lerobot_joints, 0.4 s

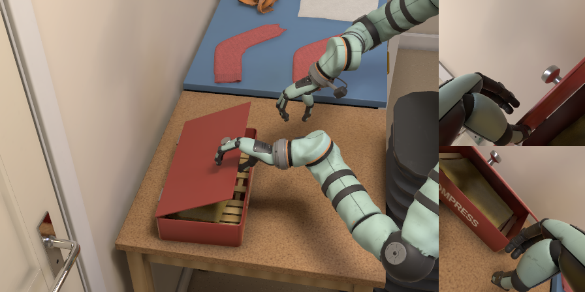R joints 42 27 -54 122 59 -126 113, 397 -43 142, 0 0 -100, 100 6 0, 30, tips 13 18 105, 18 60 105, 3 61 105. L joints 22 37 -43 115 -13 -73 94, 521 174 160, 68 4 -73, -73 -4 -68, 27, tips 13 -19 105, 18 -59 105, 4 -59 105. Torso joints 313. Base. Camera 303 1125 1039, 18 -74 -65, -98 -21 -4
{"right_j1.pos": 41.8, "right_j2.pos": 27.0, "right_j3.pos": -54.1, "right_j4.pos": 122.4, "right_j5.pos": 58.7, "right_j6.pos": -126.2, "right_j7.pos": 112.8, "right_grip.pos": 38, "right_thumb_x.pos": 12.9, "right_thumb_y.pos": 17.8, "right_thumb_z.pos": 104.8, "right_index_x.pos": 17.5, "right_index_y.pos": 60.4, "right_index_z.pos": 105.2, "right_middle_x.pos": 3.3, "right_middle_y.pos": 61.0, "right_middle_z.pos": 105.4, "left_j1.pos": 22.2, "left_j2.pos": 37.4, "left_j3.pos": -42.6, "left_j4.pos": 114.8, "left_j5.pos": -12.7, "left_j6.pos": -72.6, "left_j7.pos": 94.1, "left_grip.pos": 34, "left_thumb_x.pos": 12.9, "left_thumb_y.pos": -18.8, "left_thumb_z.pos": 104.6, "left_index_x.pos": 17.6, "left_index_y.pos": -58.7, "left_index_z.pos": 105.0, "left_middle_x.pos": 3.6, "left_middle_y.pos": -58.8, "left_middle_z.pos": 105.0, "t1.pos": 313.3, "forward.pos": 0.0, "left.pos": 0.0, "turn_left.pos": 0.0}

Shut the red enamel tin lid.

{"right_j1.pos": 41.8, "right_j2.pos": 27.0, "right_j3.pos": -54.1, "right_j4.pos": 122.4, "right_j5.pos": 58.7, "right_j6.pos": -126.3, "right_j7.pos": 112.9, "right_grip.pos": 38, "right_thumb_x.pos": 13.1, "right_thumb_y.pos": 17.5, "right_thumb_z.pos": 104.7, "right_index_x.pos": 17.6, "right_index_y.pos": 60.5, "right_index_z.pos": 104.8, "right_middle_x.pos": 3.7, "right_middle_y.pos": 61.9, "right_middle_z.pos": 104.6, "left_j1.pos": 15.7, "left_j2.pos": 35.2, "left_j3.pos": -48.0, "left_j4.pos": 107.4, "left_j5.pos": -37.1, "left_j6.pos": -66.8, "left_j7.pos": 108.7, "left_grip.pos": 32, "left_thumb_x.pos": 12.9, "left_thumb_y.pos": -20.7, "left_thumb_z.pos": 104.5, "left_index_x.pos": 17.5, "left_index_y.pos": -58.7, "left_index_z.pos": 105.0, "left_middle_x.pos": 3.5, "left_middle_y.pos": -59.1, "left_middle_z.pos": 105.0, "t1.pos": 313.1, "forward.pos": -0.1, "left.pos": 0.0, "turn_left.pos": 0.0}
